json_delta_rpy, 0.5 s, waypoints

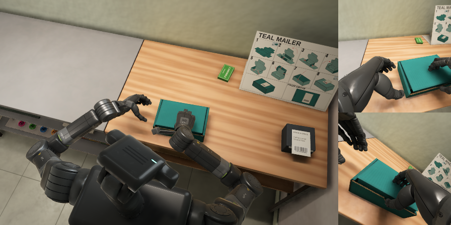R 434 -12 875, 19 10 -98, 98 7 20, 57, tips 19 12 125, 21 82 126, 4 85 126, -12 83 122, -28 85 109. L 446 148 905, 6 -57 -82, -99 -14 3, 72, tips 15 -3 124, 21 -91 126, 4 -90 125, -13 -91 122, -27 -93 108. Base. Camera -85 -153 1969, 45 16 -88, 28 -96 -4

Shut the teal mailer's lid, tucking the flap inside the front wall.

{"right": {"position": {"x": -2.0, "y": 0.9, "z": -10.9}, "rotation": {"roll": -0.9, "pitch": 11.0, "yaw": 0.0}, "grip": 0.57, "thumb": {"thumb_x": -3.2, "thumb_y": -1.0, "thumb_z": 0.0}, "index": {"index_x": 0.0, "index_y": 0.0, "index_z": -1.0}, "middle": {"middle_x": 0.0, "middle_y": -5.0, "middle_z": -1.0}, "ring": {"ring_x": 0.0, "ring_y": -0.1, "ring_z": 0.0}}, "left": {"position": {"x": -2.1, "y": 4.7, "z": 4.6}, "rotation": {"roll": 0.0, "pitch": 0.1, "yaw": -0.1}, "grip": 0.76, "thumb": {"thumb_x": 0.1, "thumb_y": 0.8, "thumb_z": 0.0}, "index": {"index_x": 0.0, "index_y": 0.0, "index_z": -1.2}, "middle": {"middle_x": 0.0, "middle_y": -0.2, "middle_z": 0.0}, "ring": {"ring_x": 0.1, "ring_y": 0.1, "ring_z": 0.0}, "little": {"little_x": 0.1, "little_y": 0.0, "little_z": 0.1}}, "base": {"forward": -0.1, "left": 0.0, "turn_left": 0.0}}
